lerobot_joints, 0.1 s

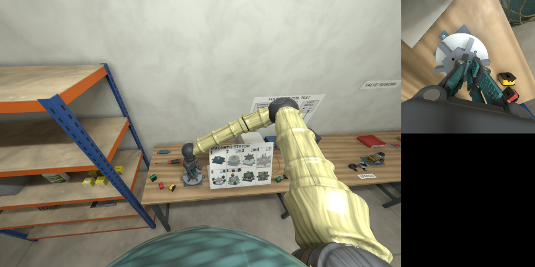R joints 93 30 56 110 80 58 -125, 627 -58 85, 0 0 -100, -47 88 0, 8. Torso joints 842. Base. Camera 133 -18 878, 73 -15 -66, -21 -98 0
{"j1.pos": 93.1, "j2.pos": 29.9, "j3.pos": 55.6, "j4.pos": 110.4, "j5.pos": 79.8, "j6.pos": 58.5, "j7.pos": -125.2, "grip.pos": 7, "t1.pos": 841.9, "forward.pos": 0.0, "left.pos": 0.0, "turn_left.pos": 0.0}

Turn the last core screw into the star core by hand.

{"j1.pos": 92.1, "j2.pos": 30.9, "j3.pos": 56.9, "j4.pos": 110.5, "j5.pos": 79.3, "j6.pos": 59.7, "j7.pos": -104.8, "grip.pos": 0, "t1.pos": 841.2, "forward.pos": 0.0, "left.pos": 0.0, "turn_left.pos": 0.0}
